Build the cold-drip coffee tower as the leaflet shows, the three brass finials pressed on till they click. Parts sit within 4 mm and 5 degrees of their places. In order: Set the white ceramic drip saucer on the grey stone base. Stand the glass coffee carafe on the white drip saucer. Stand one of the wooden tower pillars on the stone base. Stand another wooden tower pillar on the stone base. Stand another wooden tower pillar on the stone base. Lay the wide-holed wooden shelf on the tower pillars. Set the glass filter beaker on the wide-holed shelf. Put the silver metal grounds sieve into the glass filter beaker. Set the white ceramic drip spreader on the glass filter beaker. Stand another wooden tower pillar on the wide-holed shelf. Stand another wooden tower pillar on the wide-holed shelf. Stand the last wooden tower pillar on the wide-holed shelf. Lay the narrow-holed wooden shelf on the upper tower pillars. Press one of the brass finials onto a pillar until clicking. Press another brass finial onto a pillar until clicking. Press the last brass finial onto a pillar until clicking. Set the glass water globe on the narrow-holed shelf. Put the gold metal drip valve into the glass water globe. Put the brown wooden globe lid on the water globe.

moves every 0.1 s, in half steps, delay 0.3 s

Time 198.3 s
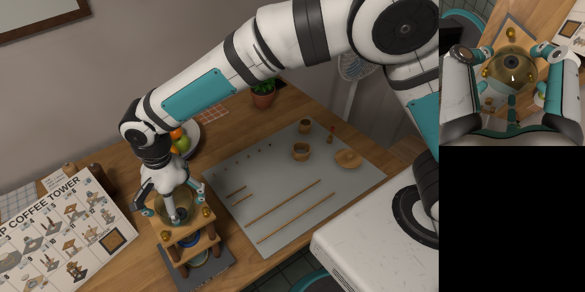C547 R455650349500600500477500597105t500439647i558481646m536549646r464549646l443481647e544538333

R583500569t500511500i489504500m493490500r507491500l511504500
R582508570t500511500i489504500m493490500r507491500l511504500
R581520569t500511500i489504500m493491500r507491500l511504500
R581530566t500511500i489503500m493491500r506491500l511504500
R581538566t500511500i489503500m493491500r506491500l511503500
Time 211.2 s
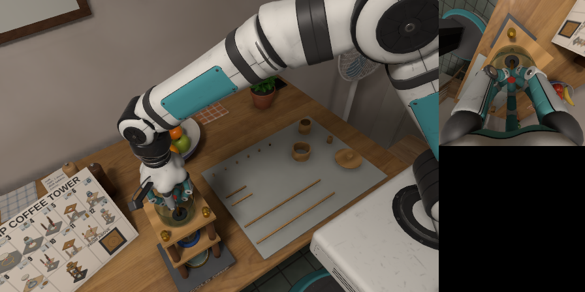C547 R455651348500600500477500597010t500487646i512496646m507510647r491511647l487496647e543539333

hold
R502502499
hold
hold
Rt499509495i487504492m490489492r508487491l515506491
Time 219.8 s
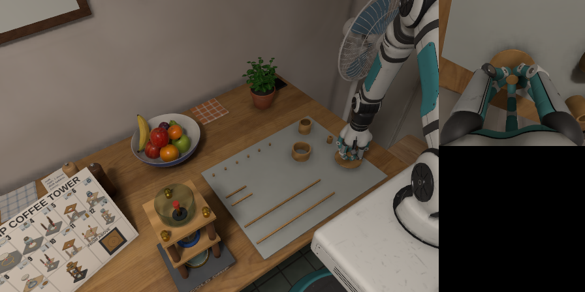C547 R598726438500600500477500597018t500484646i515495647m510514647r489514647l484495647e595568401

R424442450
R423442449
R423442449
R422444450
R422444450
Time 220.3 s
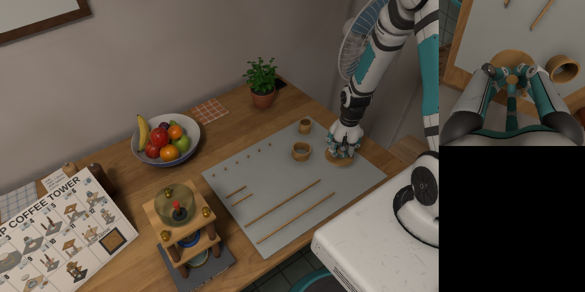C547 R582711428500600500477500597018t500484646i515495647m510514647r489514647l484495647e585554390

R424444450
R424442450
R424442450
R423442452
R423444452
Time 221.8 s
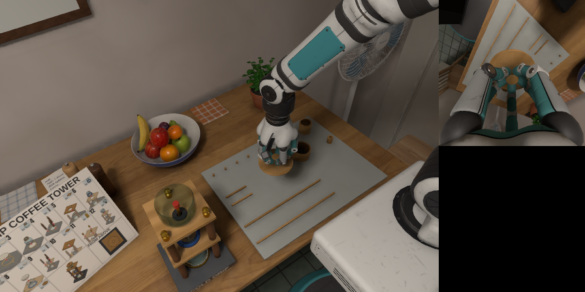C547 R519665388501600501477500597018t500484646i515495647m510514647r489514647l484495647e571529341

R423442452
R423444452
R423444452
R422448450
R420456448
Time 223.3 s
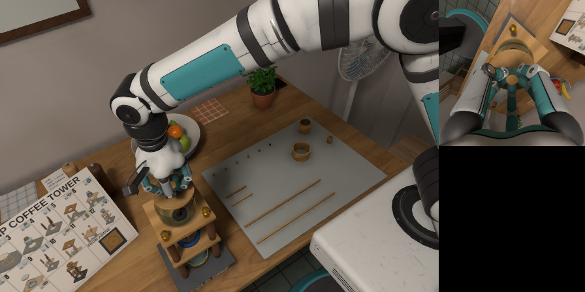C547 R455639348501600500477500597018t500484646i516495647m510514647r490514646l485495647e548536332

R502500499
R502512499
R504524499
R504526499
R503518500i479508486m485481485l521508486
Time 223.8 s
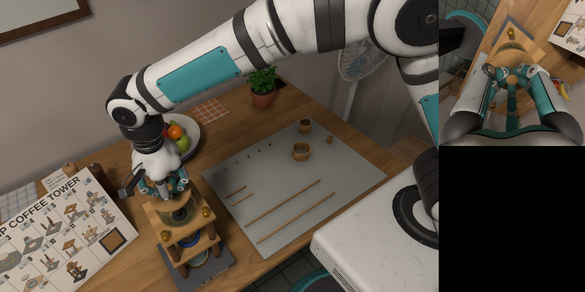C547 R454639348500600500477500597018t500484646i516495647m510514647r490514646l485495647e547537332

R503514500
R504512499
R504508499
hold
hold
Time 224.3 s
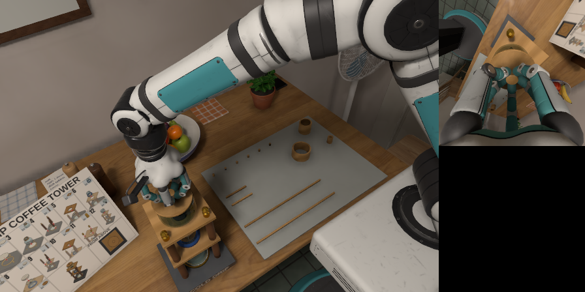C547 R454645348500600500477500597018t500485646i515495647m510514646r490514646l484495647e545538332

R502502499t500507496i489504494m492490493r508490494l512504494
Rt500499500i499500500m500499500r500499500l501500500
Ri501500500m500501500r500501500l499500500
Rm500501500r500501500
Rt500500499i501500499m500501499l500500499
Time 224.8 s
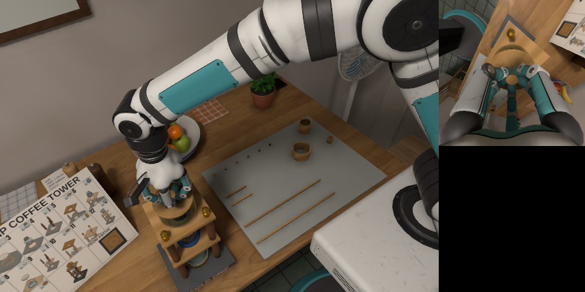C547 R454646348500600500477500597018t500484646i516495647m510514647r489514646l484495647e545538332

Rt500499499m501500499r500500499l500500499
Rt500495500i505498500m503503500r498503499l496499499
Rt500493500i506498500m504505500r497505499l494498499
Rm503504500r496505499
Rt500498500i502499500m501501500r498502500l497499500
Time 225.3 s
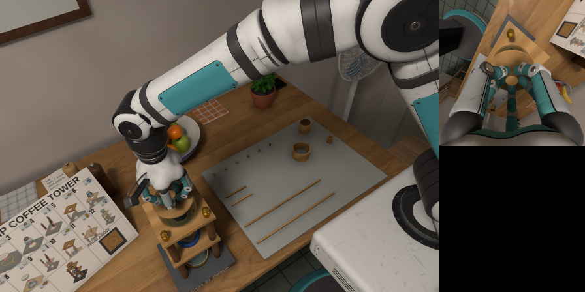C547 R454646348500600500477500597023t500482646i518494646m512516646r488516647l482494647e544538332

R503488500t500497500i503499500m501502500r498502500l497499500
R503472500t500494501i506498500m503504500r497504501l495498501
R502454493t500491500i509497500m505507500r495507500l492497500
R498438481t500490500i511497500m506509500r494509500l490497500
R487438462t500489500i511496500m507509500r493510500l489496500
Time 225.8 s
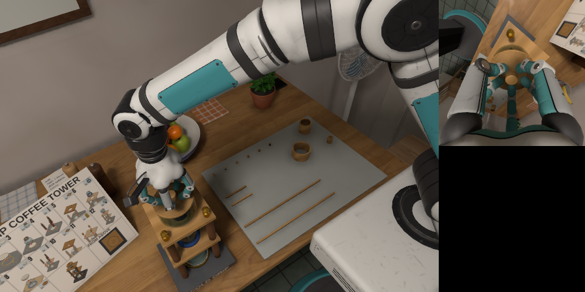C547 R454644348500600500477500597037t500473646i525492646m515521646r484522646l475492646e545537332

R476456435t500490500i510497500m506509500r494509500l490497500
R468468418r496505500
R468474415t500497500
R472478427l498499500
R480482447
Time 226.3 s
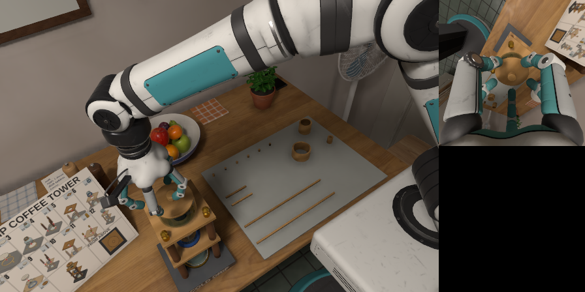C547 R450632337500600500477500597066t500459646i538488646m524533646r476534646l462488646e547536329

R489488468
R497494487
R503496497
hold
hold
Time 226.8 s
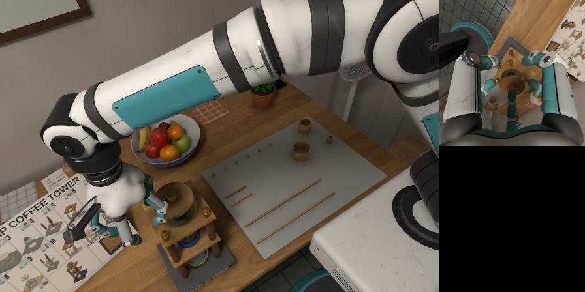C547 R444628322500600500477500597070t500457646i541487646m525535646r474535646l459487646e543539324

hold
hold
R506498501
hold
hold
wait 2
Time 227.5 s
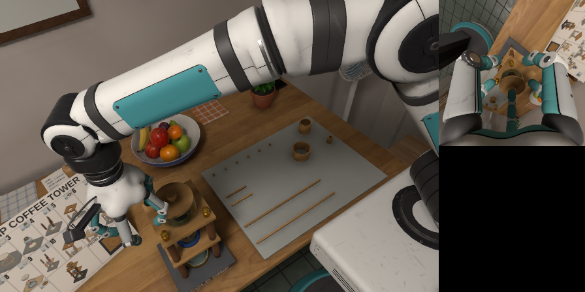C547 R444628322500600500477500597070t500457646i541487646m525535646r474535646l459487646e543538324

hold
hold
hold
hold
hold
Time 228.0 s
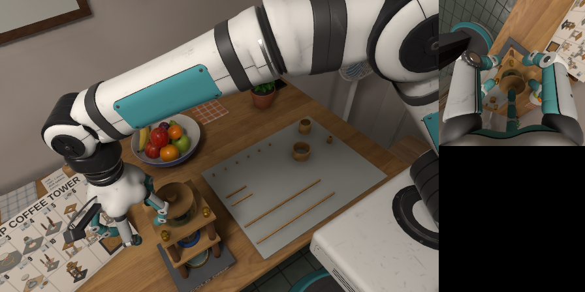C547 R444628322500600500477500597070t500457646i541487646m525535646r474535646l459487646e543538324

hold
hold
hold
hold
hold
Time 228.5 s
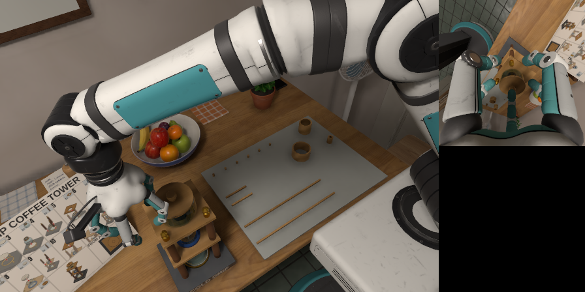C547 R444628322500600500477500597070t500457646i541487646m525535646r474535646l459487646e543538324

done
